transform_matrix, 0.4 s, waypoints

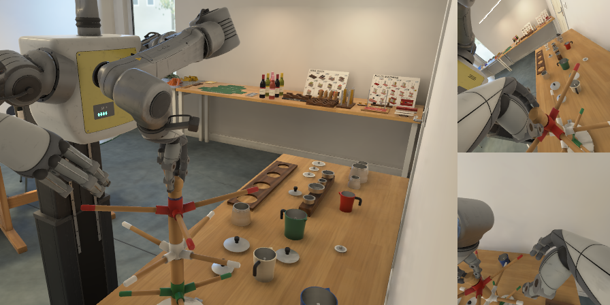R 463 -402 492, 5 64 -77, 100 -9 -1, 58, tips 13 14 134, 26 88 136, 7 88 135, -11 43 71. L 460 -167 397, -1 0 -100, 34 -94 0, 31, tips 14 -25 134, 25 -72 135, 7 -73 135, -11 -46 60. Base. Camera 905 -744 727, -45 83 -34, 87 48 2
right matrix: 0.070 0.996 0.049 0.463 0.765 -0.085 0.638 -0.402 0.640 -0.007 -0.768 0.492; gripper: 0.058; thumb: 0.013 0.014 0.134; index: 0.026 0.088 0.136; middle: 0.007 0.088 0.135; ring: -0.011 0.043 0.071
left matrix: 0.939 0.343 -0.008 0.460 0.343 -0.939 -0.003 -0.167 -0.008 0.000 -1.000 0.397; gripper: 0.031; thumb: 0.014 -0.025 0.134; index: 0.025 -0.072 0.135; middle: 0.007 -0.073 0.135; ring: -0.011 -0.046 0.060
base: 0.000 0.000 0.000

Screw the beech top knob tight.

right matrix: 0.070 0.996 0.049 0.464 0.765 -0.085 0.638 -0.402 0.640 -0.007 -0.768 0.492; thumb: 0.012 0.014 0.134
left matrix: 0.595 0.804 -0.002 0.460 0.804 -0.595 0.000 -0.167 -0.001 -0.002 -1.000 0.398; gripper: 0.033; thumb: 0.014 -0.024 0.134; index: 0.025 -0.073 0.135; middle: 0.007 -0.074 0.135
